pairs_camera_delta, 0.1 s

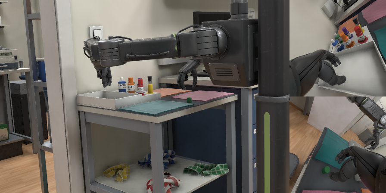R 193 -43 1647, 5 99 16, -91 11 -39, 36, tips 13 15 104, 20 64 105, 5 64 105, -8 34 55, -18 33 50. L -173 -55 1679, 5 99 15, -20 16 -97, 35, tips 13 -15 104, 20 -63 105, 5 -63 105, -8 -34 55, -18 -33 50. Base. Camera 1095, -5 -99 -15

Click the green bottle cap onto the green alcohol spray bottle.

R: position x=+3 y=+16 z=+0 rotation rx=-0.2 ry=-0.6 rz=+0.0 grip=-1 thumb thumb_x=+0 thumb_y=+0 thumb_z=+0 index index_x=+0 index_y=+1 index_z=+0 middle middle_x=+0 middle_y=-1 middle_z=+0 ring ring_x=+0 ring_y=+0 ring_z=+0 little little_x=+0 little_y=+0 little_z=+0 | L: position x=+0 y=+0 z=+0 thumb thumb_x=+0 thumb_y=+0 thumb_z=+0 index index_x=+0 index_y=+1 index_z=+0 middle middle_x=+0 middle_y=+0 middle_z=+0 ring ring_x=+0 ring_y=+0 ring_z=+0 little little_x=+1 little_y=+0 little_z=-1
